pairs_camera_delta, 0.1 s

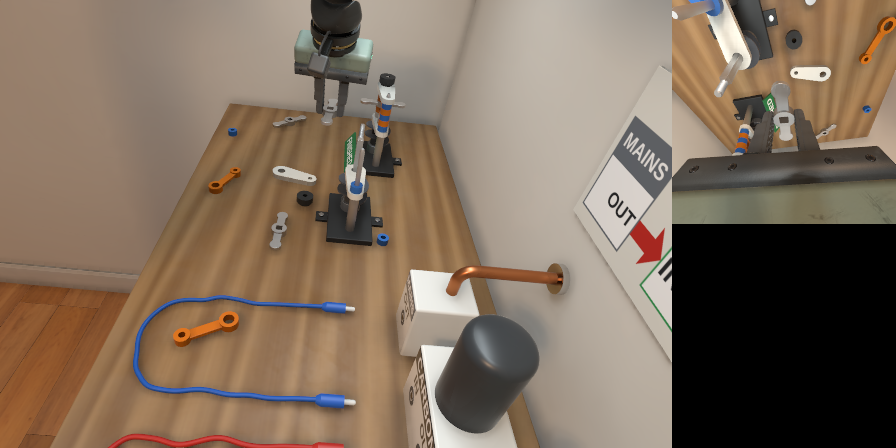R -9 -200 713, -6 53 85, -98 -17 4, 24. Base. Camera 493, 10 -76 -64

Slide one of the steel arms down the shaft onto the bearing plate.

position x=+35 y=+6 z=-37 rotation rx=+0.4 ry=-2.9 rz=-2.5 grip=-24 | base forward=+0 left=+0 turn_left=+0.0
